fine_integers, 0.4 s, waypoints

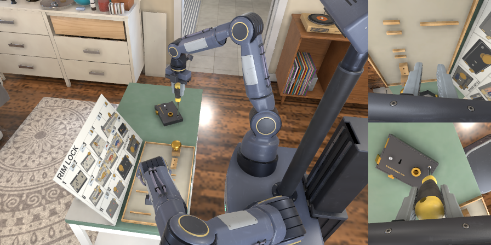R 422 -433 181, -1 1 -100, -91 40 1, 33. L 452 3 116, 16 -49 -86, 98 -2 19, 22. Base. Camera 290 564 948, 7 -72 -69, -99 -12 3
42168,-43303,18142,-17144,26321,214,3332,45192,268,11575,19241,18022,-3153,2193,0,0,0

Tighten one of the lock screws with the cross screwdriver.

42143,-43105,17942,-2772,31172,182,2,45221,265,11567,19155,18081,-3084,2193,3,-4,-5
